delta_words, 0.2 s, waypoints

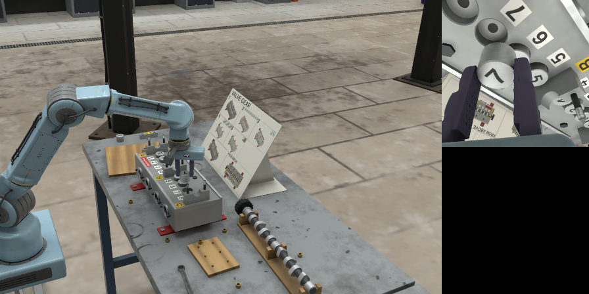R -119 751 1370, -1 100 0, -100 -1 8, 31. Base. Camera 922, 1 43 90, 100 -1 0

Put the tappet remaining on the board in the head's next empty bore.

R right 7 down 16 near 8 tipaway 0 close 31 B500500500
